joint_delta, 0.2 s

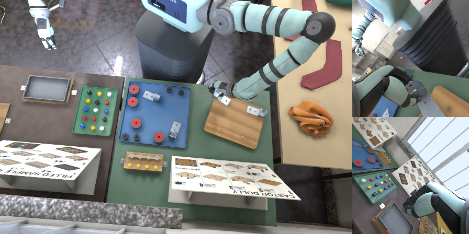R joints 47 103 -42 123 105 -36 13, 469 -299 219, 14 10 -98, 81 57 17, 0, tips 12 34 104, 18 42 105, 4 41 105. L joints 23 122 -62 135 161 -40 -107, 217 343 89, 0 0 -100, 5 100 0, 23, tips 13 -21 104, 17 -56 105, 3 -56 105. Torso joints 208. Base. Camera 731 374 1065, -31 -12 -94, -52 85 6

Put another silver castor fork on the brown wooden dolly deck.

R500500500500500500500500t500504499i500497499m500499500 L566517368511548580433485t501484495i500509497m501505498 B500500500
